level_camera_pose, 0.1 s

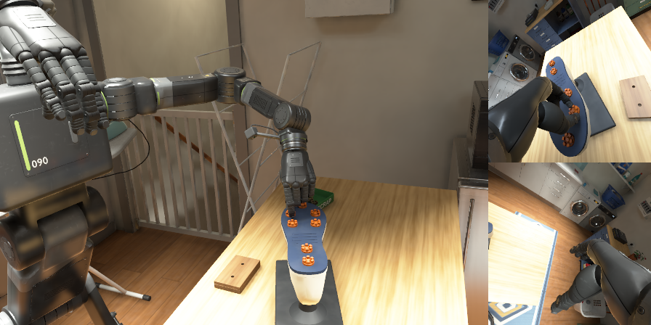R -230 121 527, 0 100 0, 78 0 -62, 96, tips 15 -12 123, 21 106 124, 4 106 125, -13 107 122, -28 104 102. L 83 464 892, 0 100 -1, 3 1 100, 5, tips 19 -34 124, 15 -62 125, 7 -45 63, -10 -43 56, -22 -41 51. Base. Camera 1480, -2 35 94, 100 6 0
R443530382500600500578500438096t500500500i500500500m500500500r500500500l500500500 L521616473500600499503501600005t500500500i500500500m500500500r500500500l500500500 B500500500

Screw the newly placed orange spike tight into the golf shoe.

L520617473500600500507500600000t497462481i507537479l501501501
